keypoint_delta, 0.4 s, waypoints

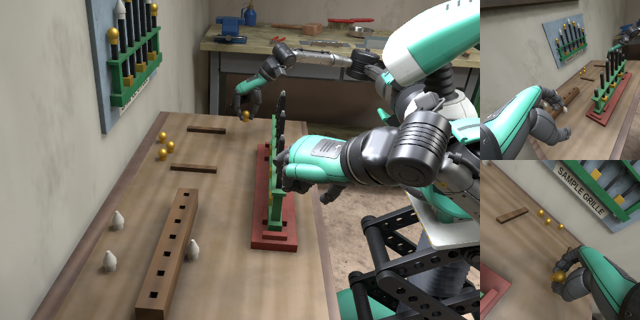R 42 517 1239, -1 100 0, -100 -1 -2, 14, tips 15 30 124, 24 58 125, 6 60 125, -9 41 58, -21 40 53. L 121 336 539, 0 90 43, 81 25 -53, 42, tips 15 -18 125, 24 -76 126, 6 -75 125, -10 -40 66, -21 -39 60. Base. Camera 615, 2 48 88, 100 -5 0

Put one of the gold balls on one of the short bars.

R540431444489500499517501499t501512497i498494498m500494497r499501499l500500499 L500500500503501498496499502t500500500i500500500m500500500r500500500l500500500 B500500500
